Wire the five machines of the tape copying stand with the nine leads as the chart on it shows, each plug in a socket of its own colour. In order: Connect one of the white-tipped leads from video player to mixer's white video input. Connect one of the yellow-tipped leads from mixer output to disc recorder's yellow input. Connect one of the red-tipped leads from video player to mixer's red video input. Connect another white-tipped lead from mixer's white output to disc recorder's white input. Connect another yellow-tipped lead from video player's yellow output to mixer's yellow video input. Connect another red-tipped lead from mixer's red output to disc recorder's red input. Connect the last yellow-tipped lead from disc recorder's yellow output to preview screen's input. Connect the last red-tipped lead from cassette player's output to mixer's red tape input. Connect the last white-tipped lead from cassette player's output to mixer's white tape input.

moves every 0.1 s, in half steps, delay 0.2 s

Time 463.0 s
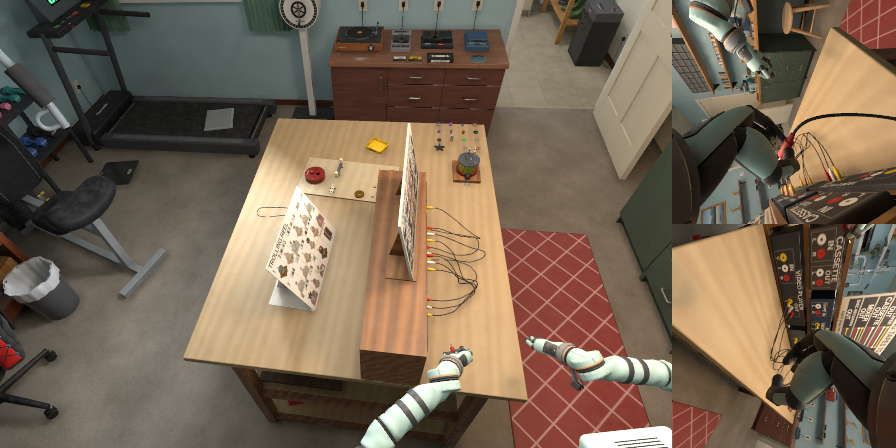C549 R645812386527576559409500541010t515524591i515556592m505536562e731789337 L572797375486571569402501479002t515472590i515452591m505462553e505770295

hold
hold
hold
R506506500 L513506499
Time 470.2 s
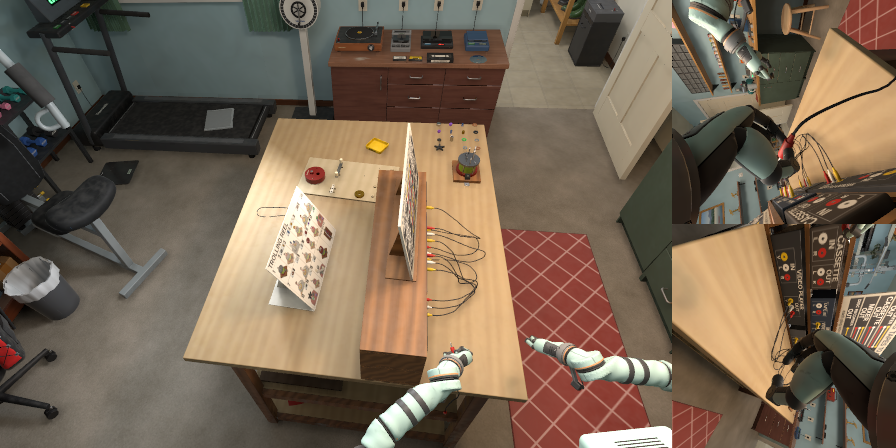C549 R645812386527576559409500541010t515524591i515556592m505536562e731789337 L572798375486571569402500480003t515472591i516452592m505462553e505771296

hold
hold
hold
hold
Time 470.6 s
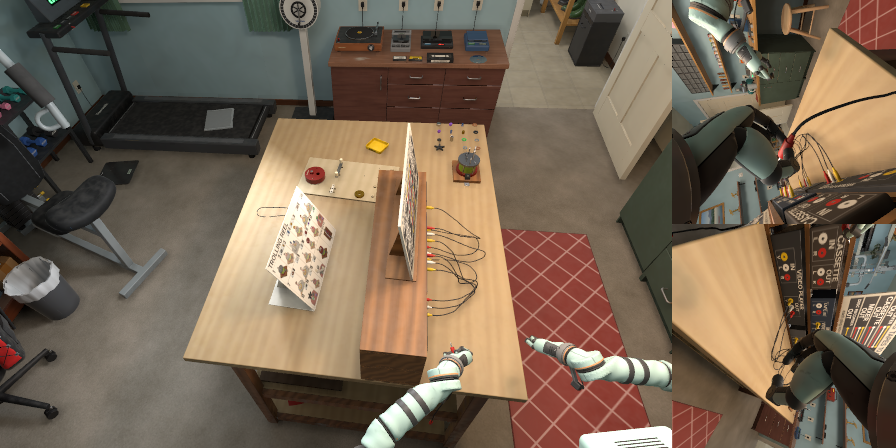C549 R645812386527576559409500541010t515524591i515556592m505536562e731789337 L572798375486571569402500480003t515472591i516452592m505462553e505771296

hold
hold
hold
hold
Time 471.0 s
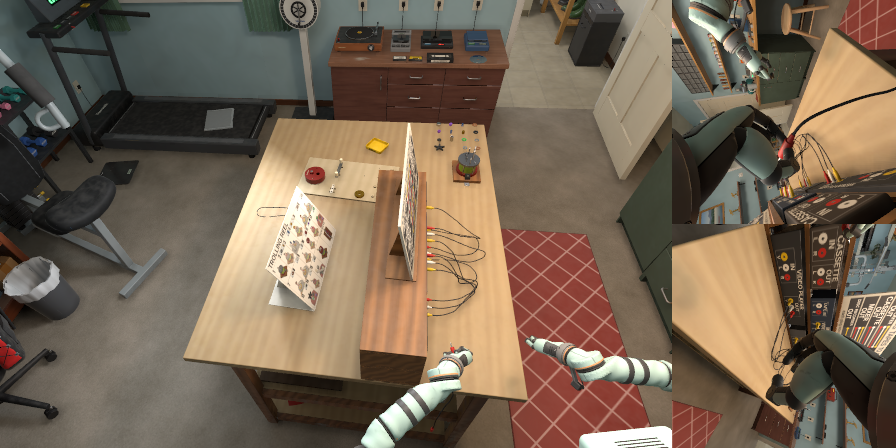C549 R645812386527576559409500541010t515524591i515556592m505536562e731789337 L572798375486571569402500480003t515472591i516452592m505462553e505771296

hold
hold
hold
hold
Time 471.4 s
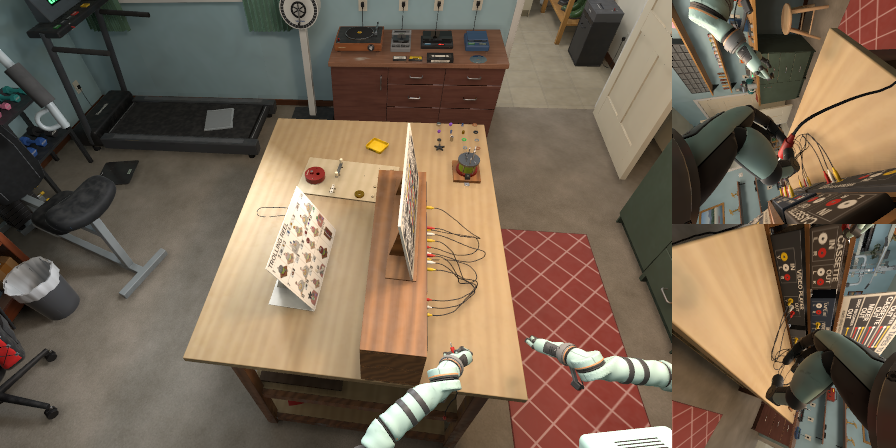C549 R645812386527576559409500541010t515524591i515556592m505536562e731789337 L572798375486571569402500480003t515472591i516452592m505462553e505771296

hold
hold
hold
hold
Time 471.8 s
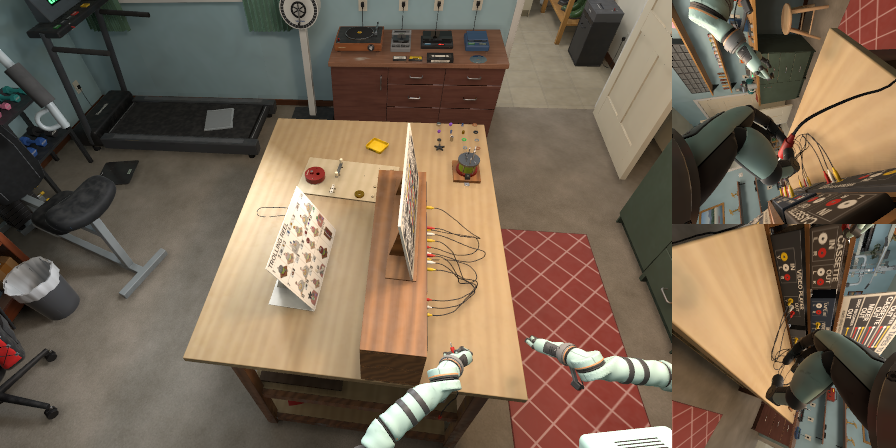C549 R645812386527576559409500541010t515524591i515556592m505536562e731789337 L572798375486571569402500480003t515472591i516452592m505462553e505771296

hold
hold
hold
R500504494499504501500 L511494500503500500500
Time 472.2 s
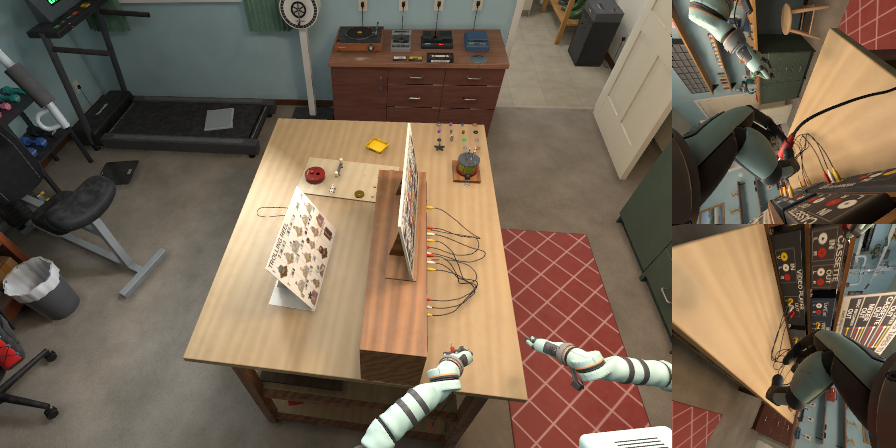C549 R645812386527576559409500541010t515524591i515556592m505536562e731789337 L572798375486571569402500480003t515472591i516452592m505462553e505771296

R494508489499510501500 L511484503507500501500
R487514481499518501500 L510470504516500504500e492472463
R480518474499524501500 L510456507523500506500
R476522467499530501500 L513444510530500507500
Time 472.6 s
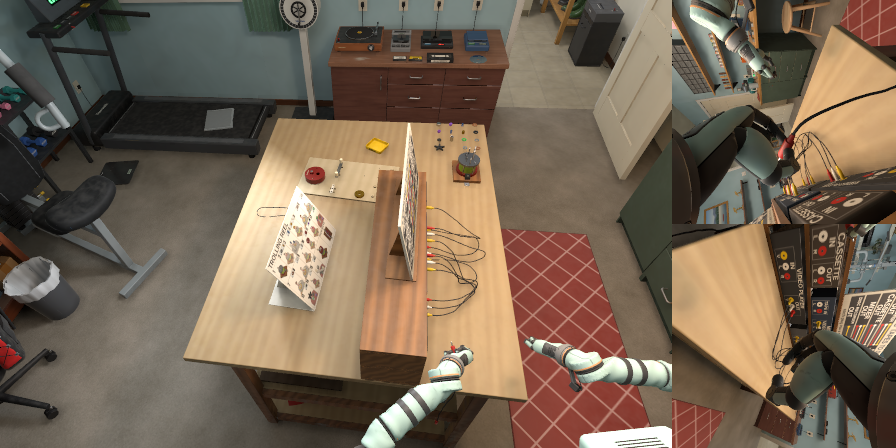C549 R644813385529577557410500545010t515524591i515556592m505536562e730789338 L572795376485569571402500479003t515472591i516452592m505462553e505771296

R473522464501534501500 L513438513534500506500
R473520467501530501500 L511436514534500506500t501495498
R479516473499524501500 L511436514535500507500t501493498i501506497
R487512481499518501500 L511434514535500507500t501492497i501507496
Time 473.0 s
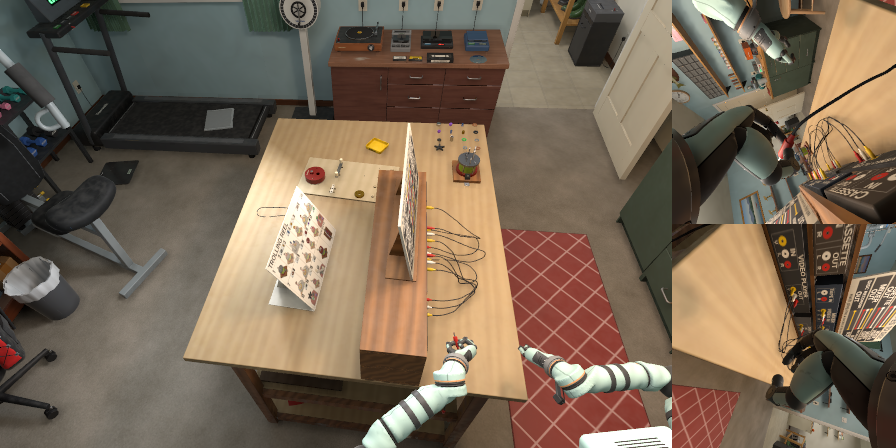C549 R639817378540577549422500563010t515524591i515556592m505536562e718791343 L572782379482550585402500479003t515472591i516452592m505462553e505768295

R496508490500510500500 L510432516535500507500i501508495
R501504496 L511426517534498506500t501491496i502509495
L511420517534498506500t501490495i502509494
L510412518534498506500
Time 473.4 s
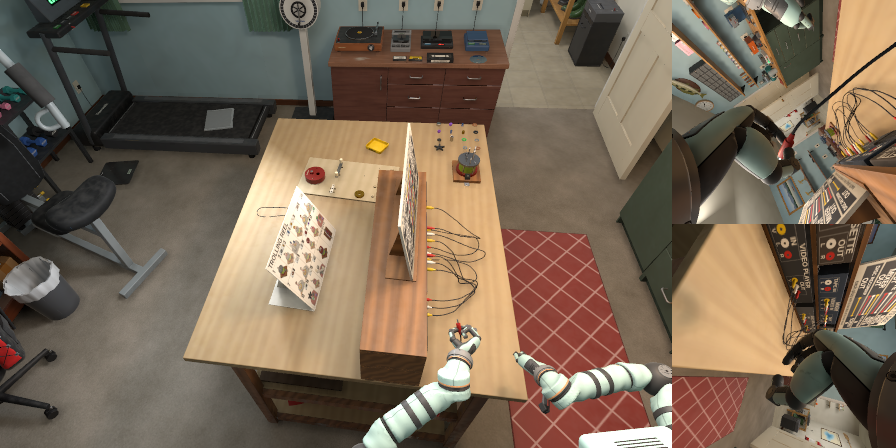C549 R635820373546578543432499573010t515524591i515556592m505536562e710792345 L573767382480525595402500479002t515472591i515452592m505462553e506768296

L508406520532498505500
L505404520531498506500
L505404520531498506500
L505410517527500505500
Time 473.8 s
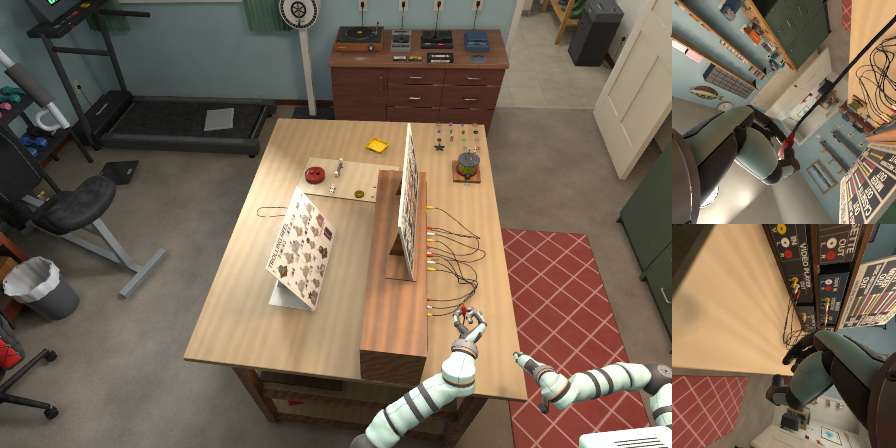C549 R635820373546578543432500573010t515524591i515556592m505536562e710792345 L573746386479500598402500479002t515472591i515452591m505462553e508768302

L506418514523500503500
L507428510517498503500
L506438506510500502500
L504446501
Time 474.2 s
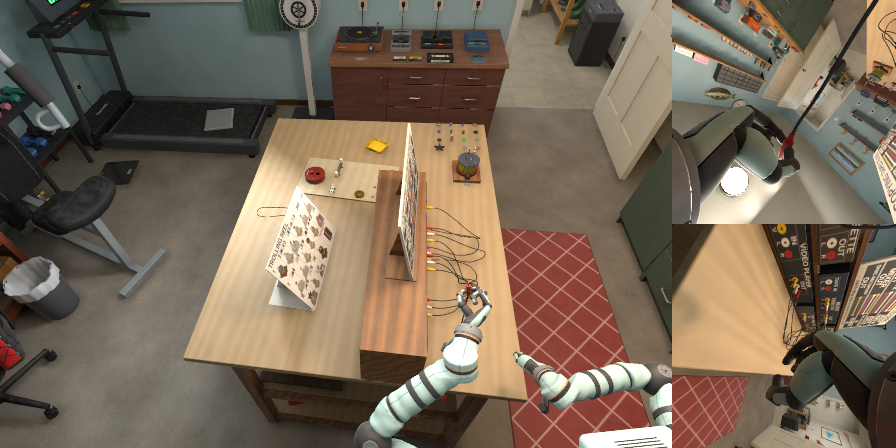C549 R635820373546578543432500573010t515524591i515556592m505536562e710792345 L573725389479479595402500478002t515472591i515452591m505462553e512766309

L506452500t501491496i502508495
L506452500t500492496i501507496
L506450500t500494497i501506497
L511452500
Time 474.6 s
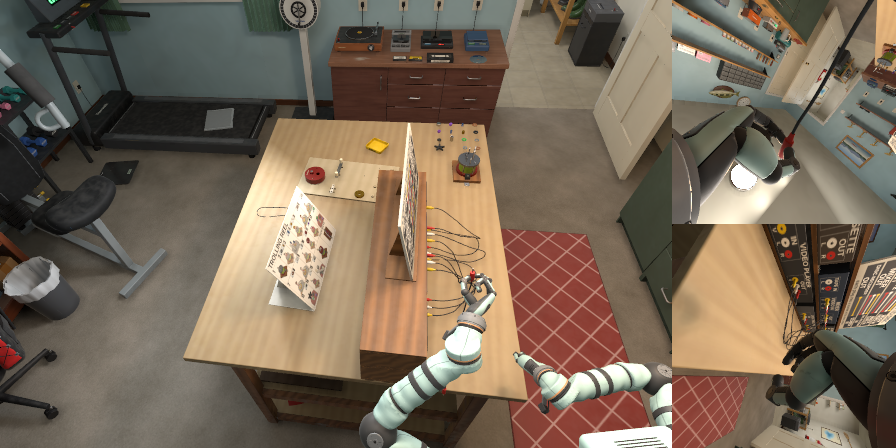C549 R635820373546578543432500573010t515524591i515556592m505536562e710792345 L574713390479475594402500478002t516472591i516452591m505462553e515761312

L520454503t500496498i501504498
L535462510t500495498i501505497
L551474517t501493497i501506496
L569488525t501492497i501507496
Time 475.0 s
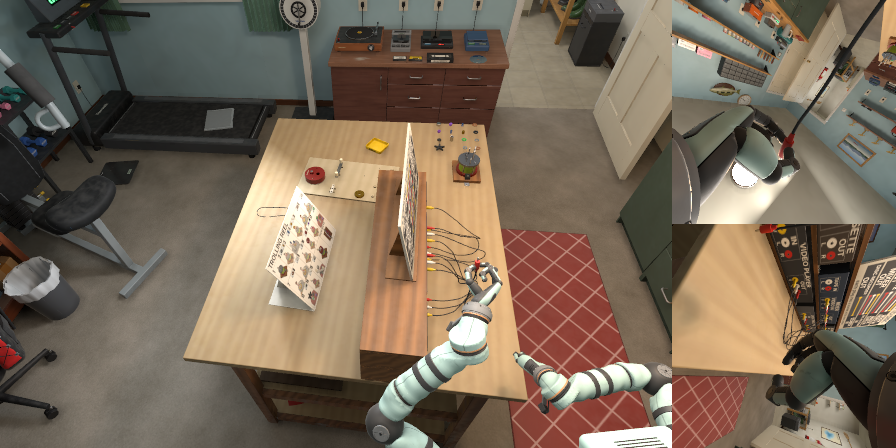C549 R635820373546578543432500573010t515524591i515556592m505536562e710792345 L575701391479475594402500478002t515472591i516452592m505462553e520755316

L583498531t501491496i501508495
L589504533t500490495i501509495
L589504531
L589502531
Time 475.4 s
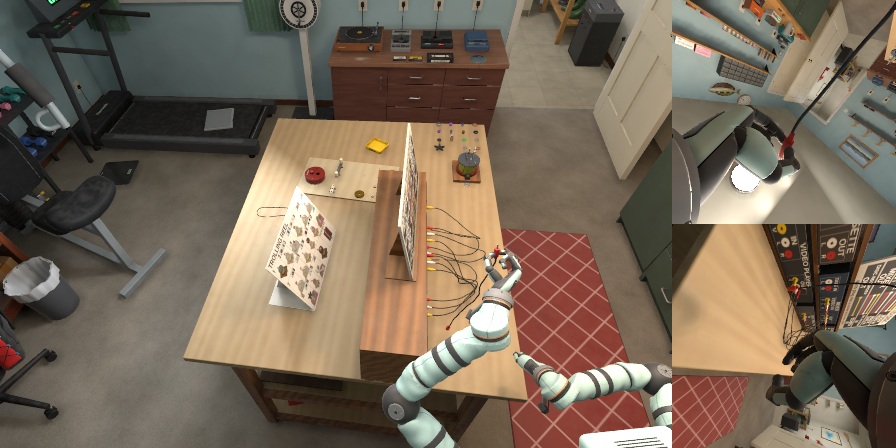C549 R635820373546578543432500573010t515524591i515556592m505536562e710792345 L589697396479475594402500478002t516472591i515452591m505462553e532752327

L589502531t501490495
L589504531
L587504532
L587502532
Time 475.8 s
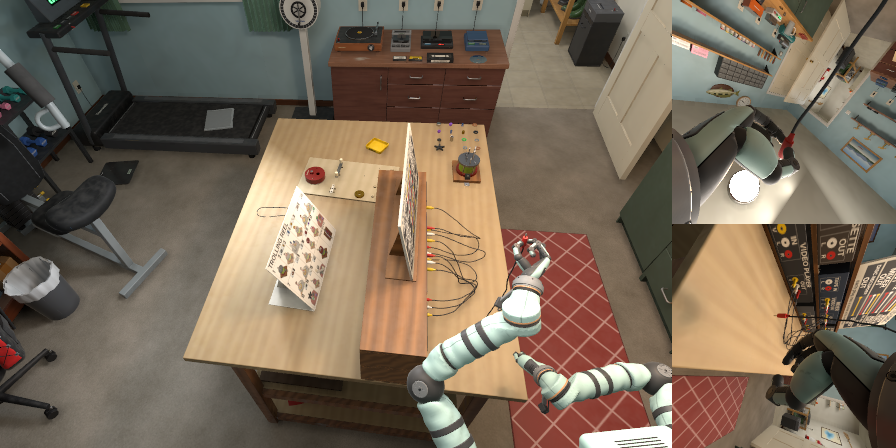C549 R635820373546578543432500573010t515524591i515556592m505536562e710792345 L608698404479475594402500478002t515472590i515452591m505462553e548750336

L587502532
L580506528
L570510523
R501502499 L552516519
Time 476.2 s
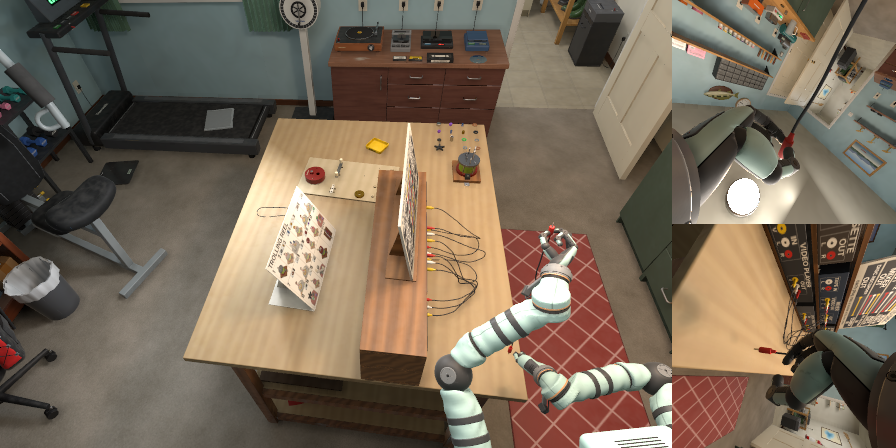C549 R635820373546578543432500573010t515524591i515556592m505536562e709792345 L627698411479475594402500478002t515471590i515452591m505462553e566749341

L532520510
L516520504t501492496i502508495
L507518501t500495498i501506497
L503514500t500496499i501505498
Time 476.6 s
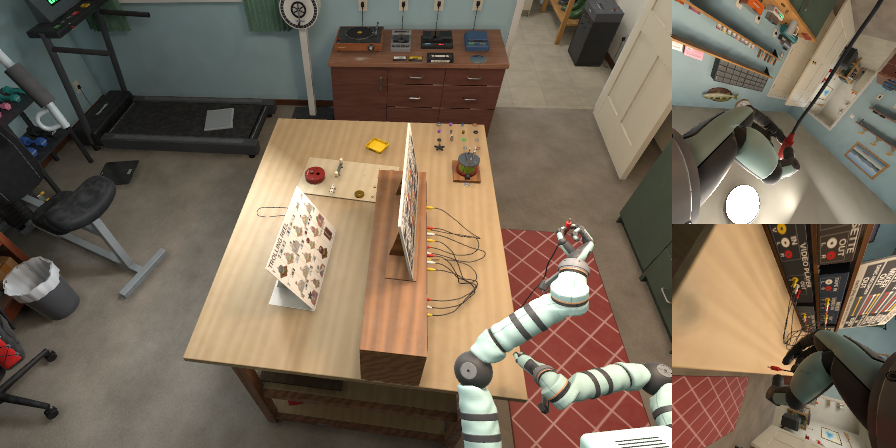C549 R635820373546578543432500573010t515524591i515556592m505536562e709792345 L638702416479475594402500478002t515471590i515452591m505462553e576750342

L504514499
L504516499t500495498
L500522497
L490534496497498500500
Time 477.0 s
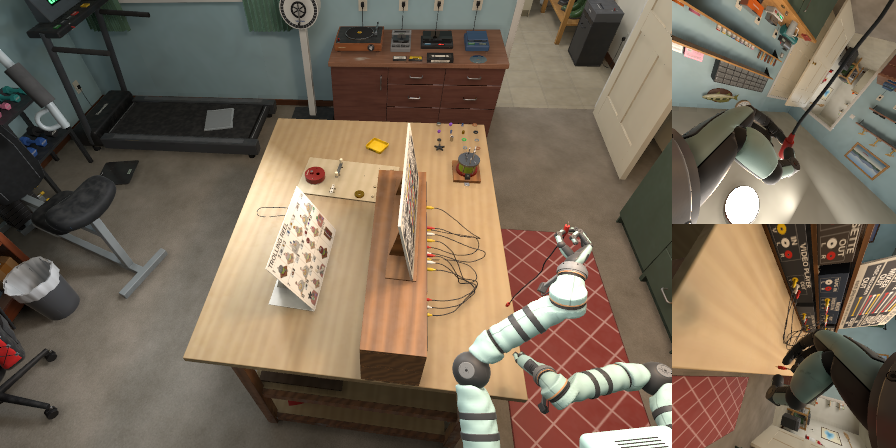C549 R635820373546578543432500573010t515524591i515556592m505536562e709792345 L638705416479475594402501478003t515472591i515452592m505462553e576752343

L480546491493498499500
L468558487490500498500i501505497
L458566485489500497500t500494497i501506497
L451570484484500496500t500492496i501507496
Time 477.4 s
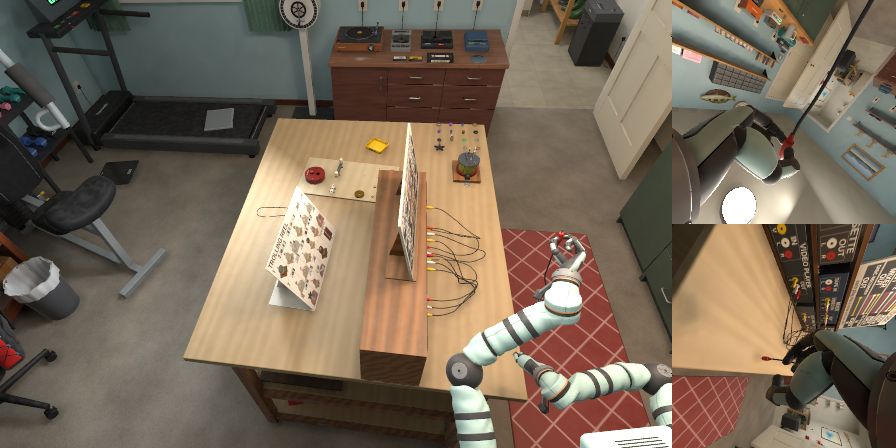C549 R635820373546578543432500573010t515524591i515556592m505536562e709792345 L636713415478477595403500478003t515472591i515452592m505462553e571758344

L451572484479500496500i501508495
L449576485473500495500t501491496i502509495e403534475
L448582487469500494500t501490495i502510494e403530469
L446584488468500493500
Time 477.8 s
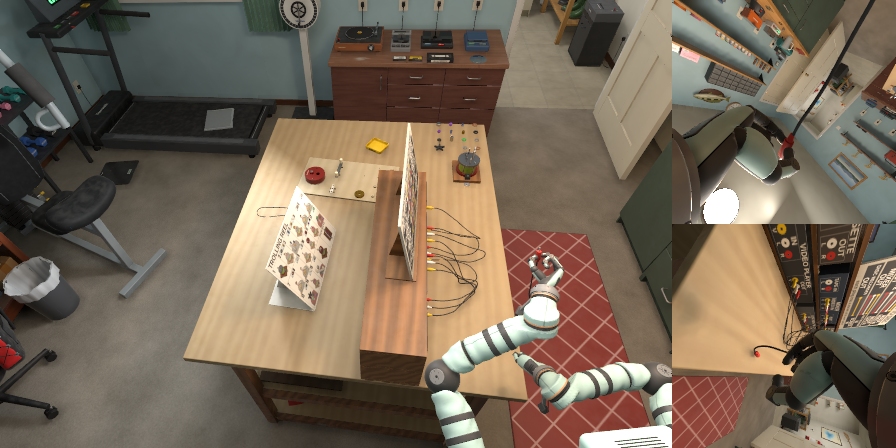C549 R635820373546578543432500573010t515524591i515556592m505536562e709792345 L624728411478489597402501478002t515472591i515452592m505462553e558767344

L448584490466500494500
L448582490465500493500
L446582488465500493500
L446584488466500494500
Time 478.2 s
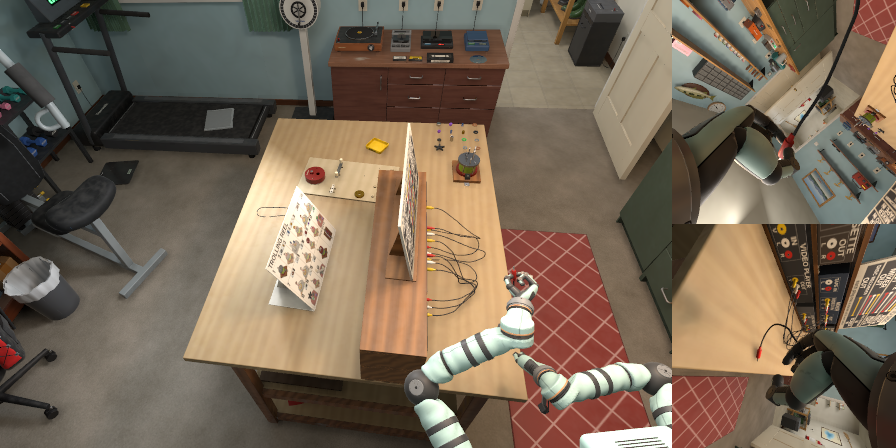C549 R635820373546578543432500573010t515524591i515556592m505536562e709792345 L612747409478512597402500478002t515472591i515452592m505462553e544772339

L446584488468500493500
L446582488468500493500
L448582490466500494500
L448584490466500494500
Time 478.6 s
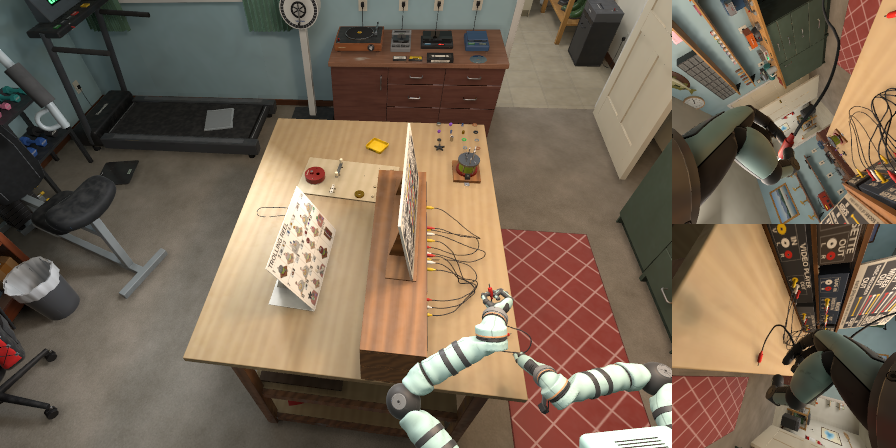C549 R635820373546578543432500573010t515524591i515556592m505536562e709792345 L599767406480537591402500478002t515472591i515452592m505462553e532777332

L449582488466500494500
L455574488469500494500
L460564491473500495500
L473548493480500497500t501491496i502508495
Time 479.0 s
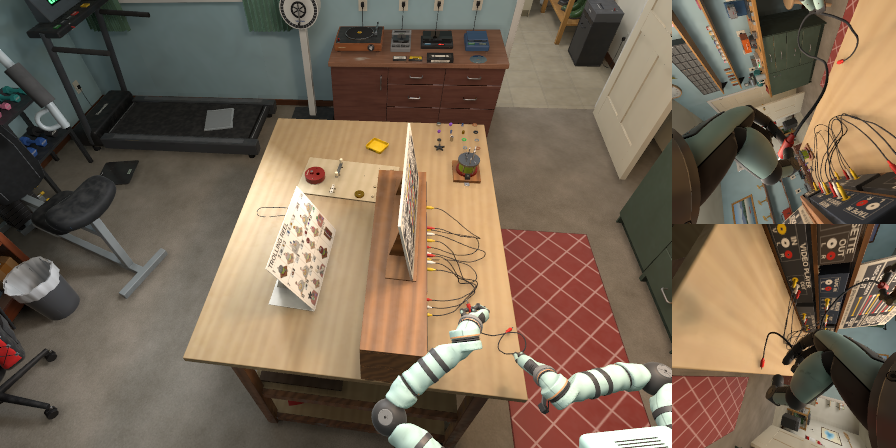C549 R635820373546578543432500573010t515524591i515556592m505536562e710792345 L586786404483559579402500479002t515472591i515452592m505462553e522780324

L486530494487500498500t500494497i501505497
L496514496t500496498i500504498
hold
hold
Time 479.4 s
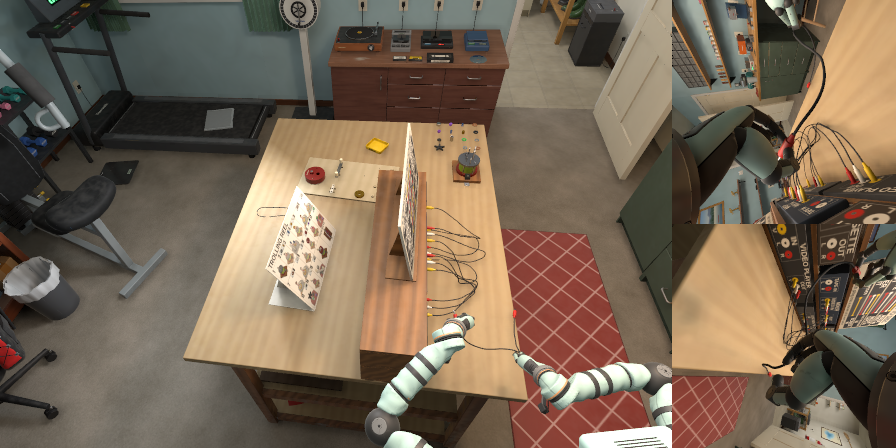C549 R635820373546578543432500573010t515524591i515556592m505536562e710792345 L579797402485571569402500478002t515472591i516452592m505462553e518782319

hold
hold
L507502499
hold
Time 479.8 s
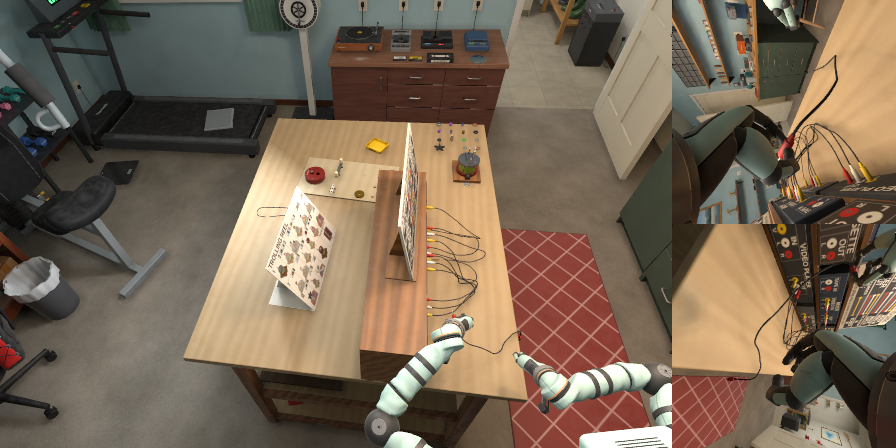C549 R635820373546578543432500573010t515524591i515556592m505536562e710792345 L579797402485571569402500478003t515472591i515452592m505462553e518782319

hold
hold
hold
hold
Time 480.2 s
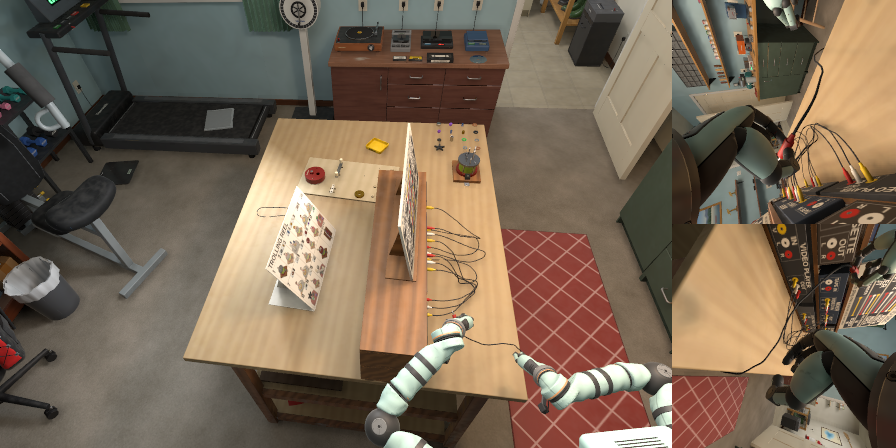C549 R635820373546578543432500573010t515524591i515556592m505536562e710792345 L579797402485571569402500478003t515472590i515452592m505462553e518782320

hold
hold
hold
hold
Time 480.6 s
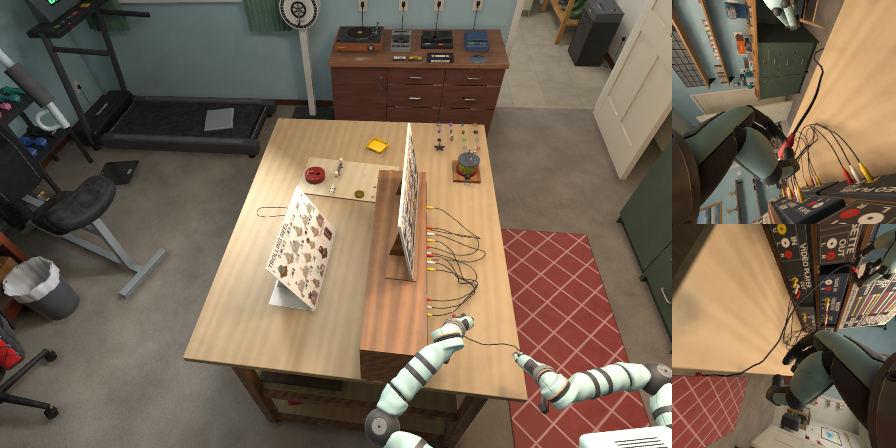C549 R635820373546578543432500573010t515524591i515556592m505536562e710792345 L579797402485571569402500478003t515472590i515452592m505462553e518782319

hold
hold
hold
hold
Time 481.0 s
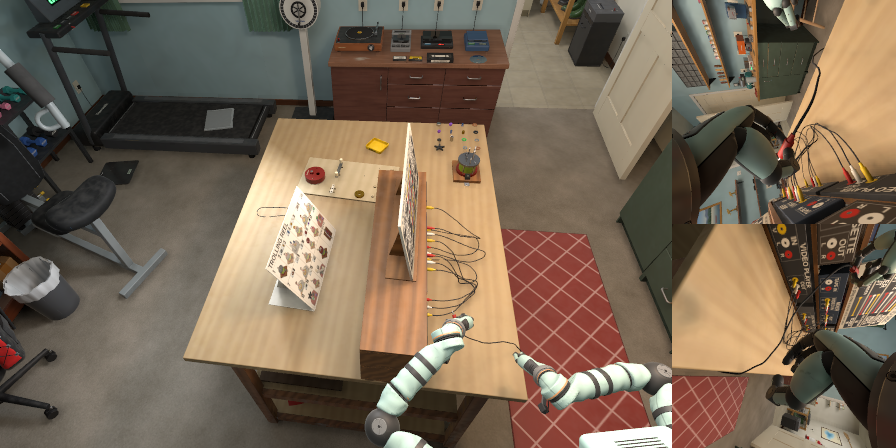C549 R635820373546578543432500573010t515524591i515556592m505536562e710792345 L579797402485571569402500478003t515472590i515452592m505462553e518782319

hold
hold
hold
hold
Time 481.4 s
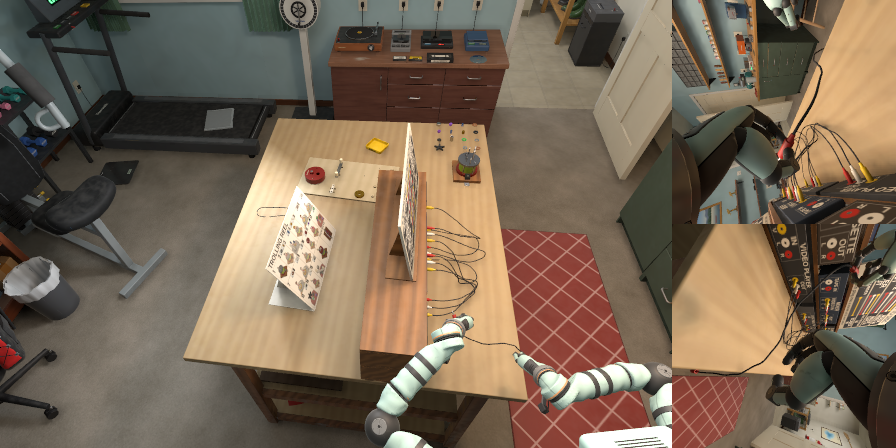C549 R635820373546578543432500573010t515524591i515556592m505536562e710792345 L579797402485571569402500478003t515472590i515452592m505462553e518782319

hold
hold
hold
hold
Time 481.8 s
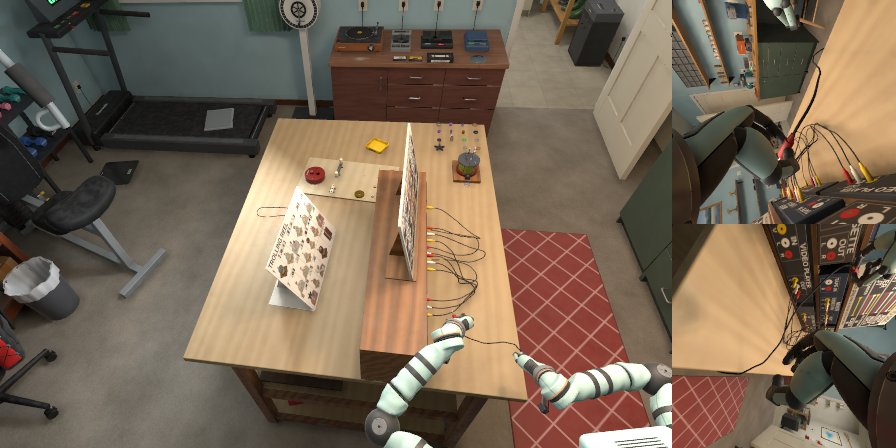C549 R635820373546578543432500573010t515524591i515556592m505536562e710792345 L579797402485571569402500478003t515472590i515452592m505462553e518782319

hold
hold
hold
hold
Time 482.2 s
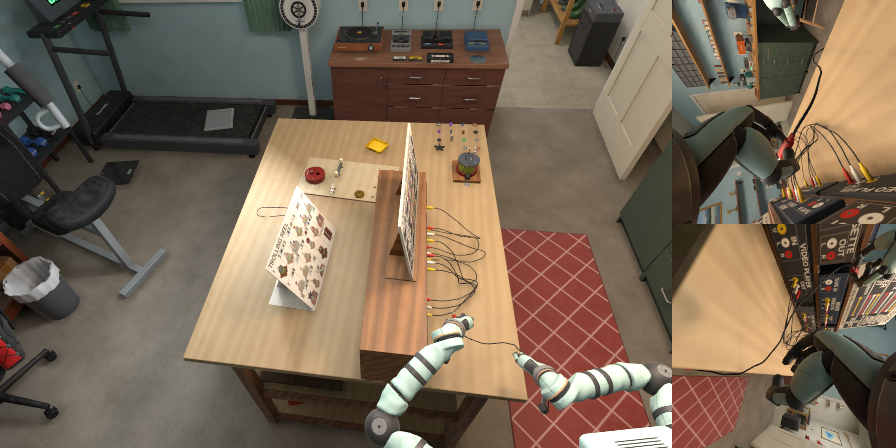C549 R635820373546578543432500573010t515524591i515556592m505536562e710792345 L579797402485571569402500478003t515472590i515452592m505462553e518782319

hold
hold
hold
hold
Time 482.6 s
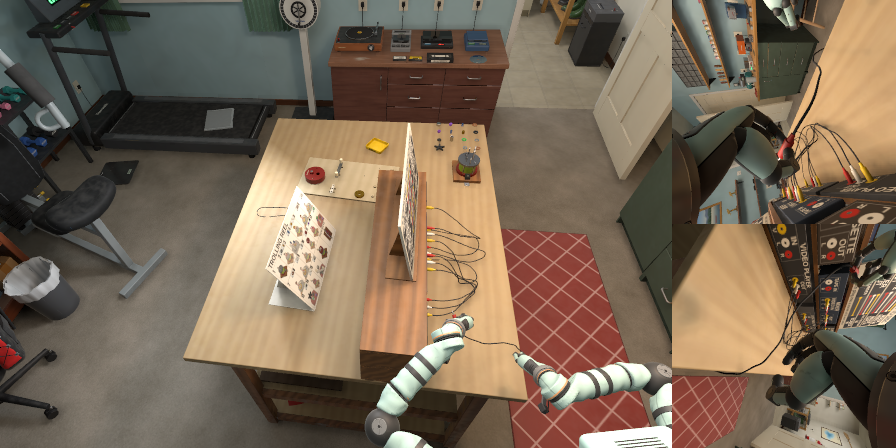C549 R635820373546578543432500573010t515524591i515556592m505536562e710792345 L579797402485571569402500478003t515472590i515452592m505462553e518782319

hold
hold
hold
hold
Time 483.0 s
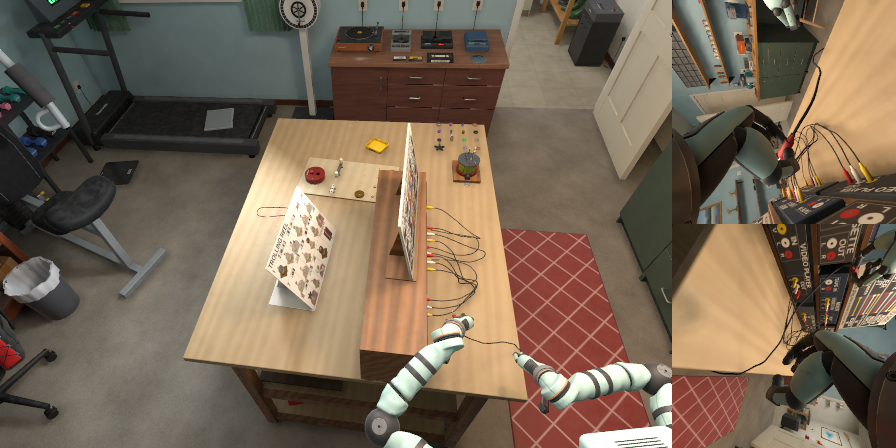C549 R635820373546578543432500573010t515524591i515556592m505536562e710792345 L579797402485571569402500478003t515472590i515452592m505462553e518782319

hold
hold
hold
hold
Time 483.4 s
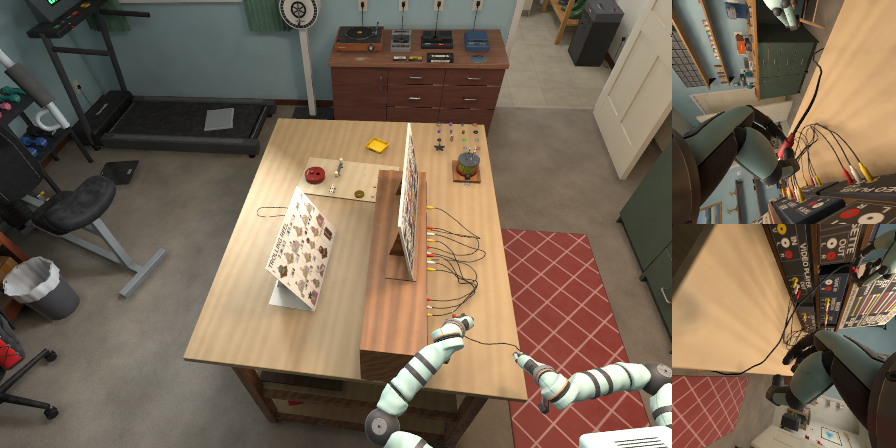C549 R635820373546578543432500573010t515524591i515556592m505536562e710792345 L579797402485571569402500478003t515472590i515452592m505462553e518782319

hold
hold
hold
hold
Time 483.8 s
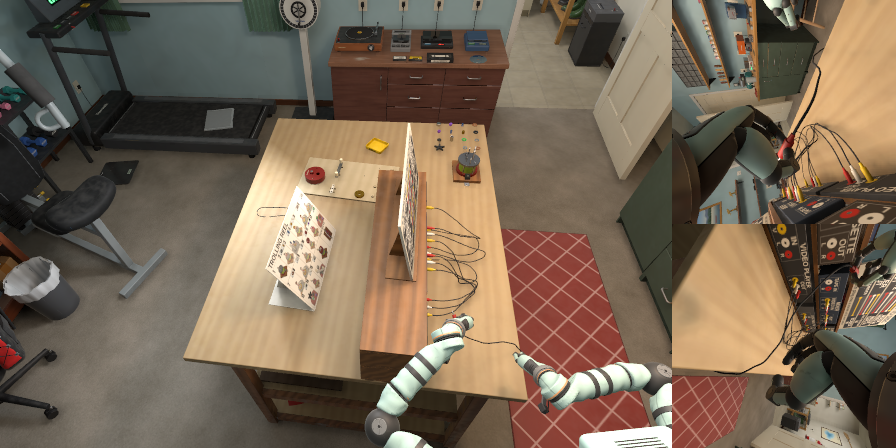C549 R635820373546578543432500573010t515524591i515556592m505536562e710792345 L579797402485571569402500478003t515472590i515452592m505462553e518782319

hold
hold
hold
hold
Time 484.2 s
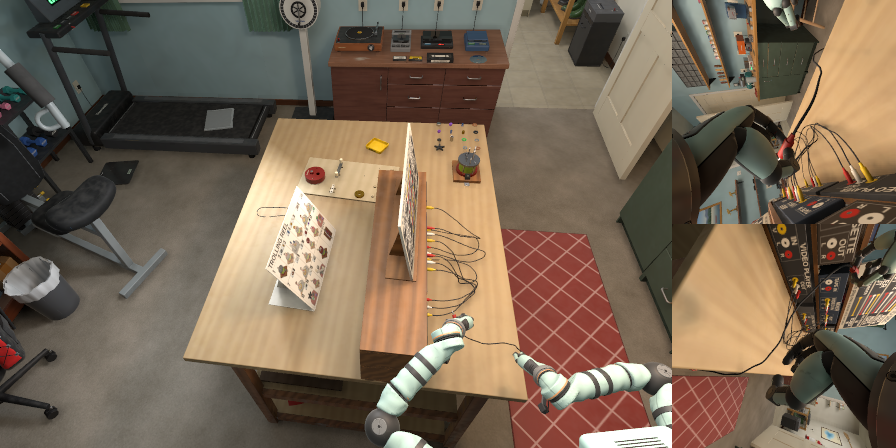C549 R635820373546578543432500573010t515524591i515556592m505536562e710792345 L579797402485571569402500478003t515472590i515452592m505462553e518782319

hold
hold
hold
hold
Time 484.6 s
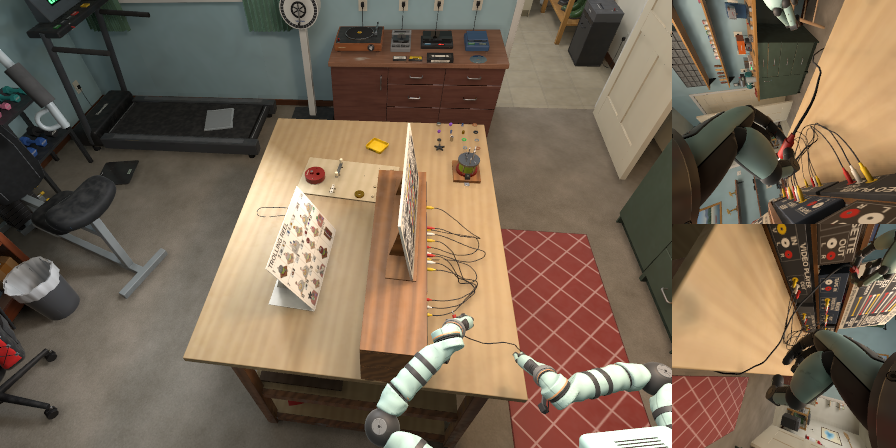C549 R635820373546578543432500573010t515524591i515556592m505536562e710792345 L579797402485571569402500478003t515472590i515452592m505462553e518782319

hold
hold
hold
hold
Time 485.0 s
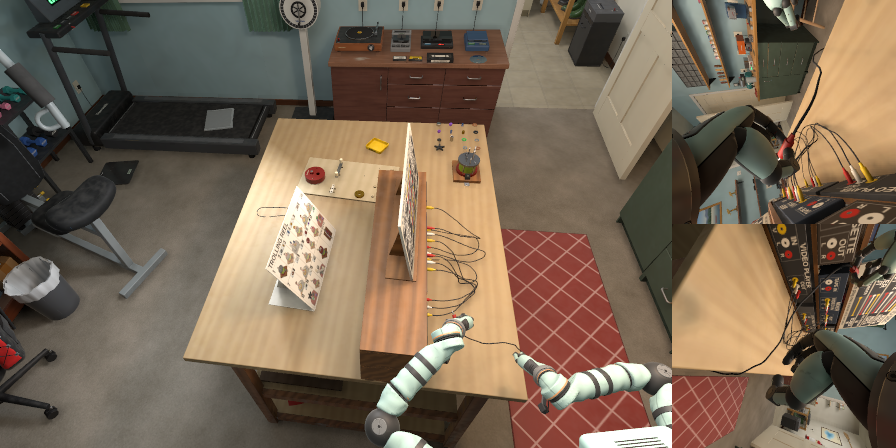C549 R635820373546578543432500573010t515524591i515556592m505536562e710792345 L579797402485571569402500478003t515472590i515452592m505462553e518782319

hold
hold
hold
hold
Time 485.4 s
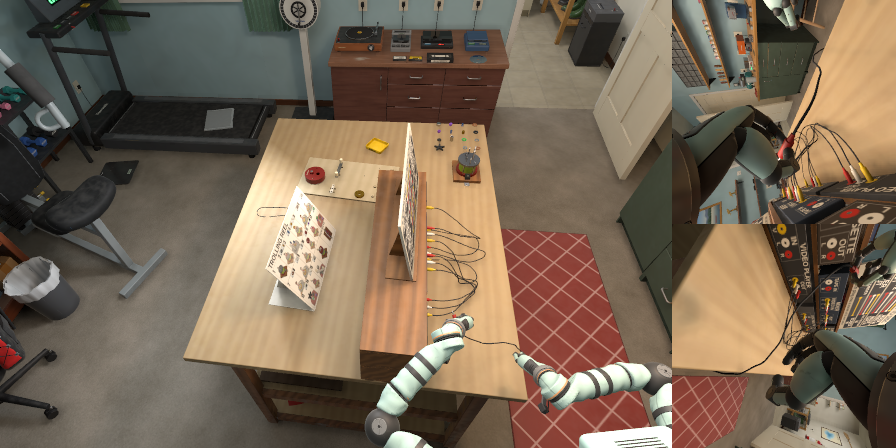C549 R635820373546578543432500573010t515524591i515556592m505536562e710792345 L579797402485571569402500478003t515472590i515452592m505462553e518782319

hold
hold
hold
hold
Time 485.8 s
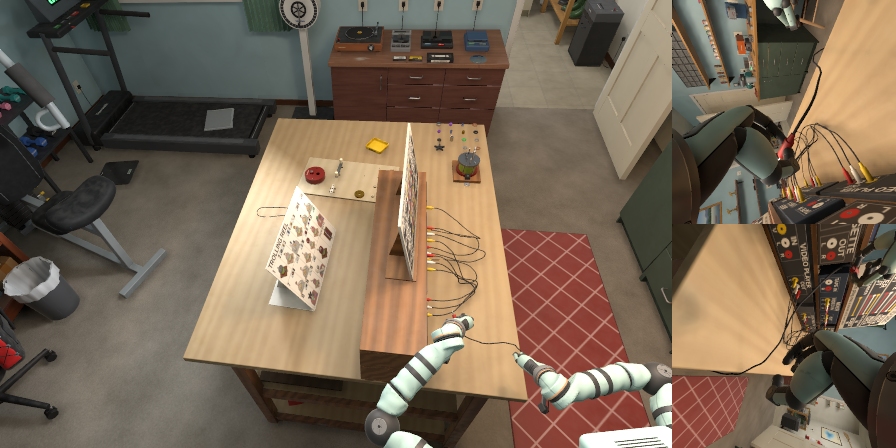C549 R635820373546578543432500573010t515524591i515556592m505536562e710792345 L579797402485571569402500478003t515472590i515452592m505462553e518782319

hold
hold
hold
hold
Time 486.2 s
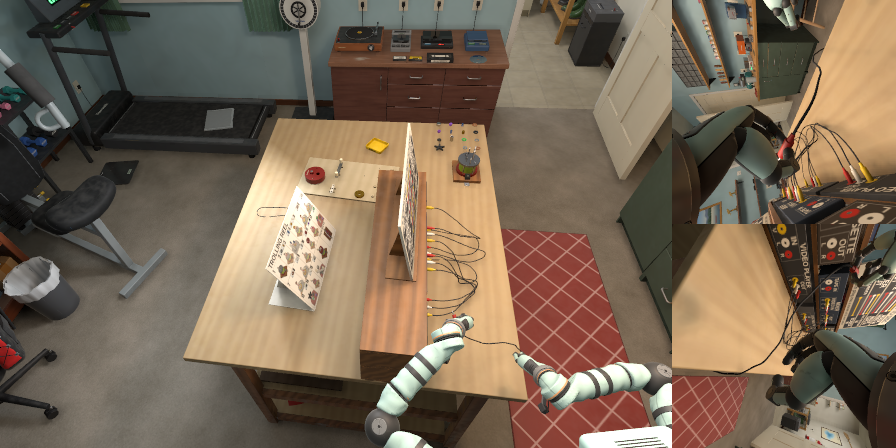C549 R635820373546578543432500573010t515524591i515556592m505536562e710792345 L579797402485571569402500478003t515472590i515452592m505462553e518782319

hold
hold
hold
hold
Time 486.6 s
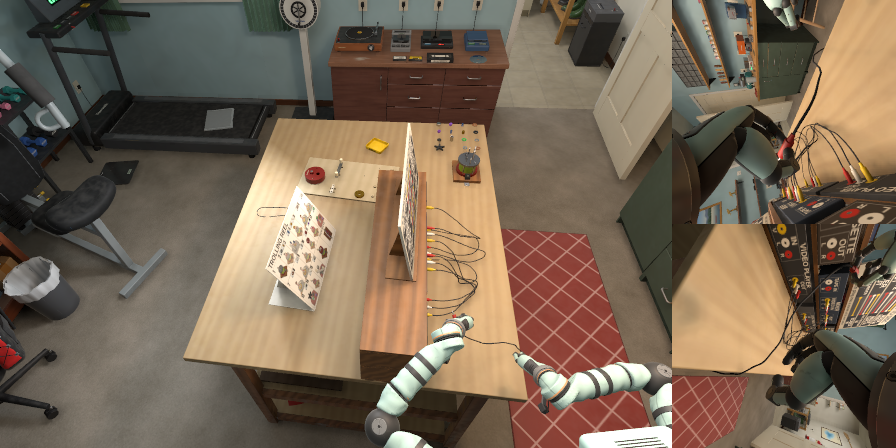C549 R635820373546578543432500573010t515524591i515556592m505536562e710792345 L579797402485571569402500478003t515472590i515452592m505462553e518782319

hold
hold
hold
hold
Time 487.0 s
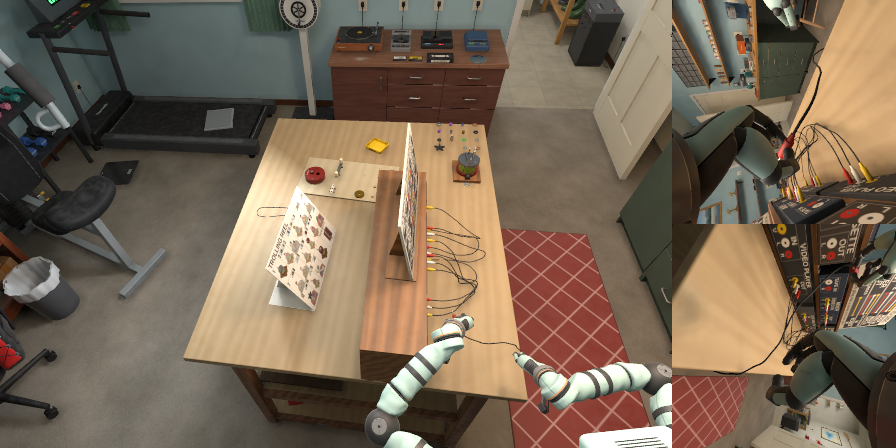C549 R635820373546578543432500573010t515524591i515556592m505536562e710792345 L579797402485571569402500478003t515472590i515452592m505462553e518782319

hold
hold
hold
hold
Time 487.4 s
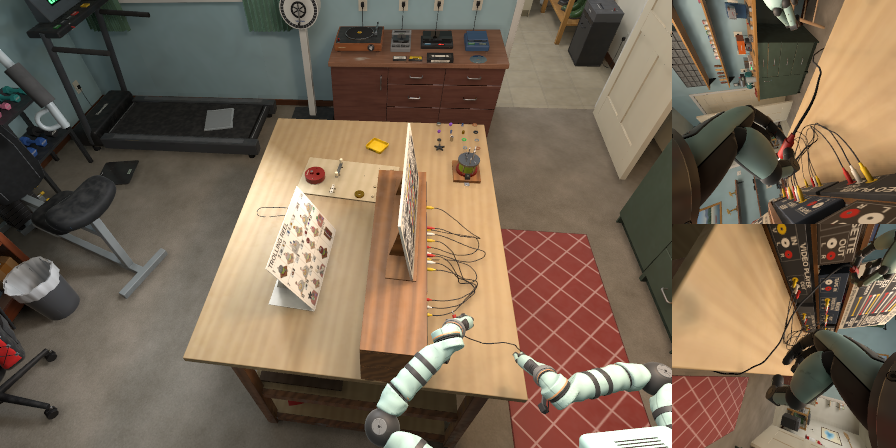C549 R635820373546578543432500573010t515524591i515556592m505536562e710792345 L579797402485571569402500478003t515472590i515452592m505462553e518782319

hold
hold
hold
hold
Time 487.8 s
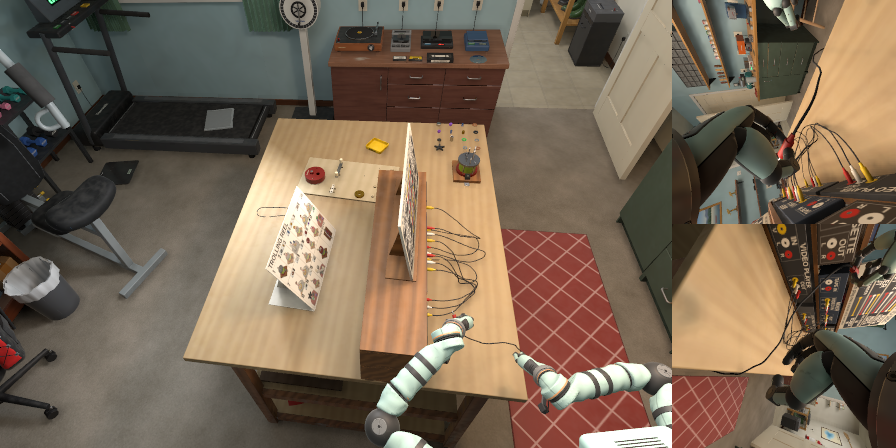C549 R635820373546578543432500573010t515524591i515556592m505536562e710792345 L579797402485571569402500478003t515472590i515452592m505462553e518782319

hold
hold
R511498497500496500500 L510494496503500500500
R520492497500492500500 L516484496507500501500
R530486496503486500500 L524470496516502504500
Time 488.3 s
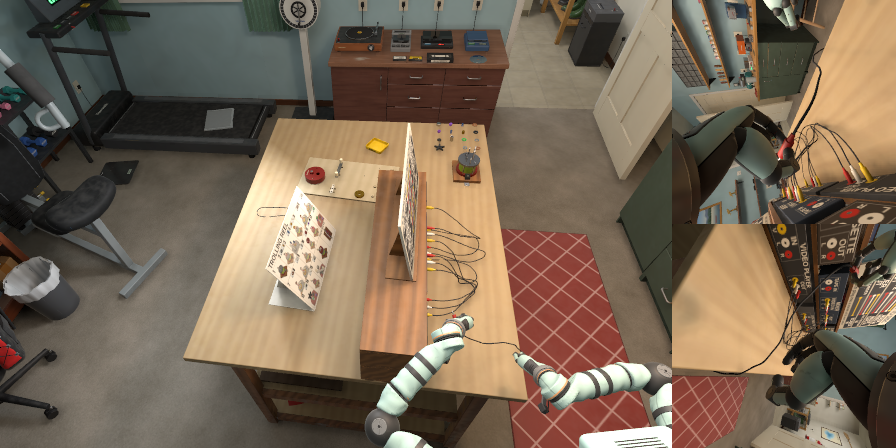C549 R635820373546578543432500573010t515524591i515556592m505536562e710792345 L579797402485571569402500478003t515472590i515452592m505462553e518782319

R538482496503480500500 L530458496523502506500
R541482496501478499500 L535446496528500506500
R534486498501482499500 L540440495532500507500
R523492500500490500500 L540440495534500509500
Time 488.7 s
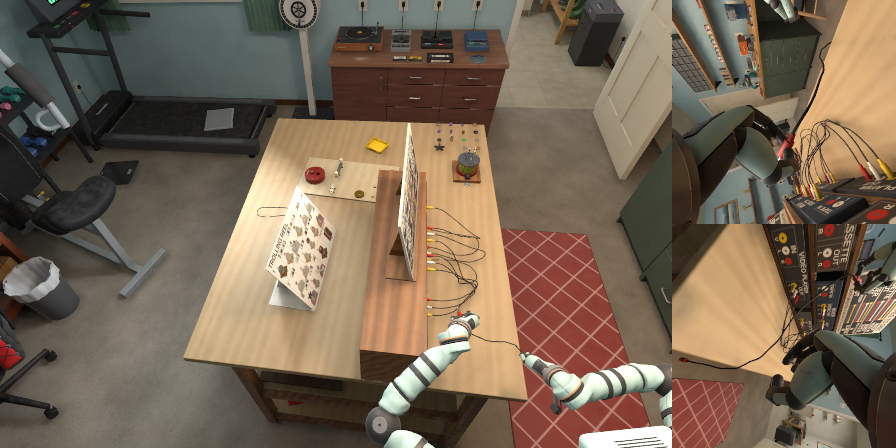C549 R640817373541577549424499565010t515524591i515556592m505536562e718791343 L583790402483562576402500479003t515472590i515452592m505462553e519781321

R513498502500496500500 L538438496535500507500
L538438496534500506500
R504502499 L538438496532500507500t500495498i501505497
L541434496532500507500
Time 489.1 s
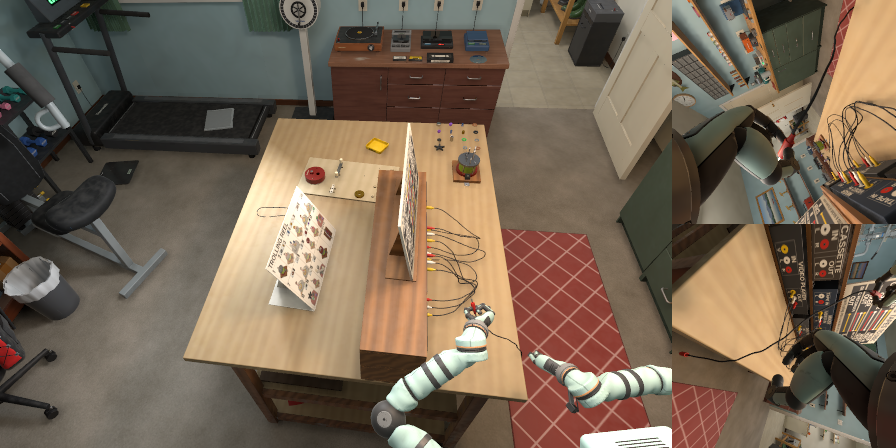C549 R645814373537576553418499558010t515524591i515556592m505536562e726790340 L590775402480539590402500479003t515472590i515452592m505462553e523781325

L544430496532500507500i501506497
L544426496532500507500t500493497i501507496
L544420496531500506500t500492497
L545416495528500506500t500491496i502508495
